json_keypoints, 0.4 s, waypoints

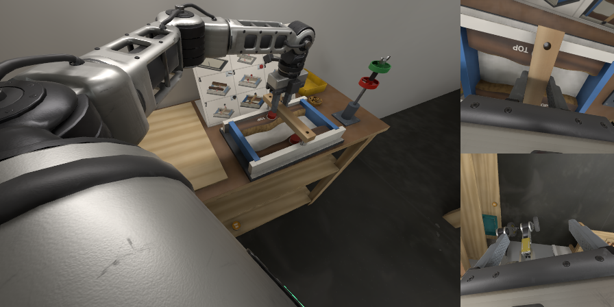R 371 -282 261, 0 0 -100, 0 -100 0, 110. L 563 288 111, 0 0 -100, 94 -34 0, 33. Base. Head 45 52. Camera 93 54 486, 43 44 -79, 71 -70 0
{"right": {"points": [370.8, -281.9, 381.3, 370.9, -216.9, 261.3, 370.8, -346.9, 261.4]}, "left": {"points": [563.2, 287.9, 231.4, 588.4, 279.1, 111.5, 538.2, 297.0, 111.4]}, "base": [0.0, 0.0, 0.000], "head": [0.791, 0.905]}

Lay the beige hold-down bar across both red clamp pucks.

{"right": {"points": [370.7, -281.9, 381.4, 370.8, -217.0, 261.3, 370.7, -347.0, 261.4]}, "left": {"points": [563.0, 287.8, 221.0, 572.5, 284.5, 101.0, 553.7, 291.3, 101.0]}}
